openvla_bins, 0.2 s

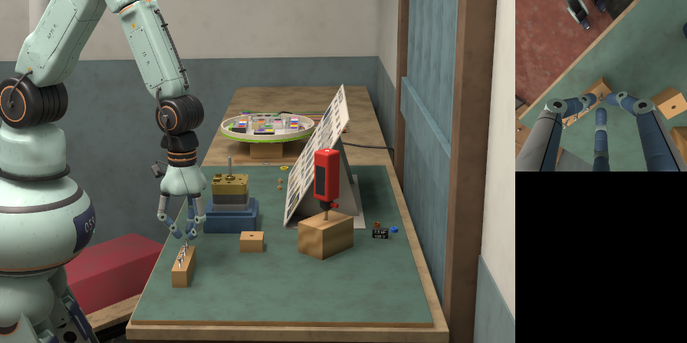R -150 125 1661, 2 96 29, 97 -10 24, 18, tips 0 -17 146, 15 9 147, -14 8 146. Base. Camera 693, -2 -96 -29

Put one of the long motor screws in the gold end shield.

128 139 131 126 128 128 32 128 128 128 128 128 128 128 128 128 128 128 128
